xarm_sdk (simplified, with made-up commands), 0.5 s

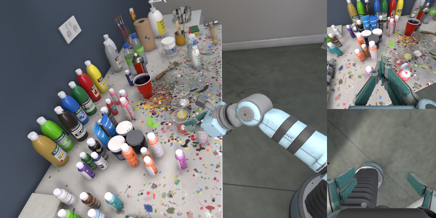R 454 -212 160, 0 0 -100, 0 -100 0, 120. L 509 518 194, 69 34 -64, 44 -90 0, 0. Camera 173 716 695, 66 -26 -71, -54 -81 -21
right.set_servo_cartesian([454.1, -211.5, 160.2, 179.9, -0.1, 0.0])
right.set_gripper_position(850)
left.set_servo_cartesian([509.2, 517.9, 193.8, 179.9, -50.2, 26.0])
left.set_gripper_position(0)

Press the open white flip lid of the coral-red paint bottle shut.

right.set_servo_cartesian([454.6, -211.9, 159.7, 180.0, 0.0, 0.0])
left.set_servo_cartesian([571.7, 497.1, 172.6, 180.1, -50.2, 26.0])
